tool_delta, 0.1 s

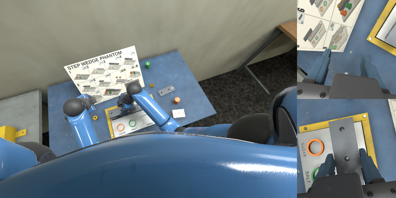R -170 729 253, -45 88 -16, -34 0 94, 50. L -320 648 267, -15 88 45, 50 46 -73, 61. Base. Head -7 66. Camera 821, 0 91 41, 100 0 0

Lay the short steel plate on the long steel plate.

R498500502500500500490 L500500500 B500500500 E499500
